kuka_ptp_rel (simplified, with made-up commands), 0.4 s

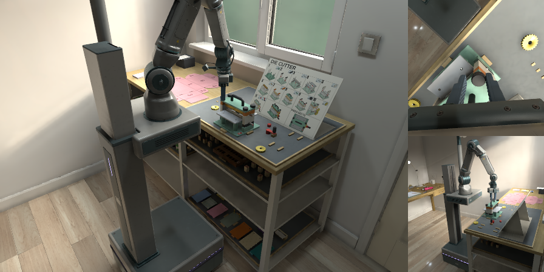R joints 26 22 28 135 -25 27 -117, 405 -4 157, -1 -1 -100, 64 76 -1, 34. Torso joints 587. Base. Camera -490 -985 738, 53 67 -52, 78 -63 -2

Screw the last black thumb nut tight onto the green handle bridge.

PTP_REL {A1 10.39, A2 3.11, A3 12.33, A4 0.15, A5 -11.19, A6 2.70, A7 -38.74}
GRIP(0.0)
